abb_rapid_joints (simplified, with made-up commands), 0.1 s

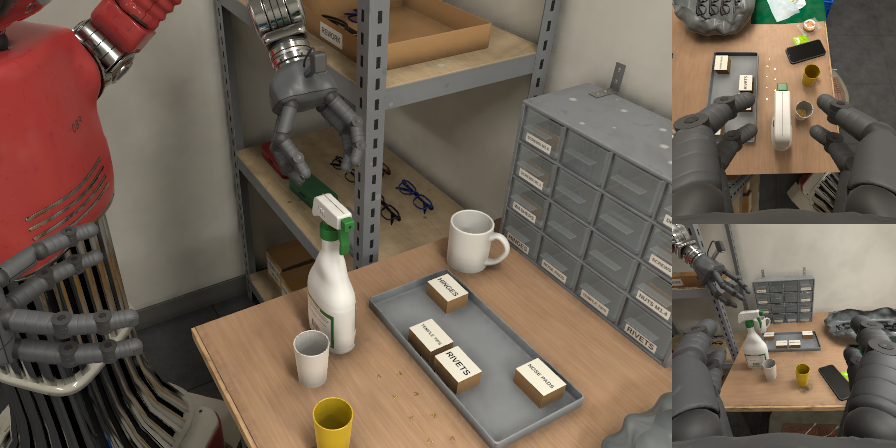R joints 6 51 42 125 112 -63 65, 457 -356 1099, 69 72 -7, 72 -69 -3, 126, tips 18 -74 147, 18 74 147, -18 74 147, -18 -74 147. L joints 146 25 -125 105 -66 32 -66, 579 -10 1061, 46 -50 -74, -73 -68 1, 60, tips 18 40 147, 18 -37 147, -18 -37 147, -18 37 147. Torso joints 315. Camera 813 -754 1519, -23 78 -58, 96 28 0
T_ROB_R: MoveAbsJ [5.8,51.3,42.3,124.8,112.2,-62.7,65.3], v10, fine, tool0;
T_ROB_R: g_MoveTo 126.1;
T_ROB_R: Set_thumb [18.4,-73.8,146.7];
T_ROB_R: Set_index [18.4,73.6,146.7];
T_ROB_R: Set_middle [-18.4,73.6,146.7];
T_ROB_R: Set_ring [-18.4,-73.6,146.7];
T_ROB_L: MoveAbsJ [146.0,25.4,-124.7,105.4,-66.4,32.2,-66.1], v10, fine, tool0;
T_ROB_L: g_MoveTo 60.5;
T_ROB_L: Set_thumb [18.4,39.6,146.9];
T_ROB_L: Set_index [18.4,-36.8,146.9];
T_ROB_L: Set_middle [-18.4,-36.8,146.9];
T_ROB_L: Set_ring [-18.4,36.8,146.9];
Set_torso [315.3];

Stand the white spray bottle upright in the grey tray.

T_ROB_R: MoveAbsJ [5.7,51.1,42.2,124.7,112.2,-62.7,65.0], v10, fine, tool0;
T_ROB_L: MoveAbsJ [145.3,23.1,-126.5,105.4,-68.8,31.7,-62.3], v150, fine, tool0;
T_ROB_L: g_MoveTo 42.4;
T_ROB_L: Set_thumb [18.4,30.6,146.0];
T_ROB_L: Set_index [18.4,-19.8,143.9];
T_ROB_L: Set_middle [-18.4,-19.8,143.9];
T_ROB_L: Set_ring [-18.4,19.9,143.9];
Set_torso [317.1];
